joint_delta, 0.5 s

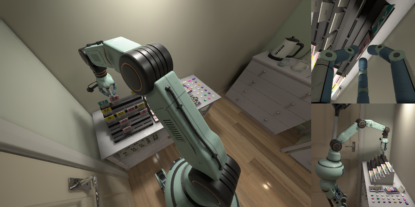R joints -20 36 66 -3 71 20, 564 201 1045, -1 0 -100, 100 0 -1, 20, tips 0 -18 147, 16 9 146, -16 9 146. Torso joints 281. Base. Head -29 52. Camera 38 174 1525, 54 -30 -79, -48 -88 0

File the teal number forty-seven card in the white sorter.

R445554407491533555501i499500500m500500500 B500500500 E500500
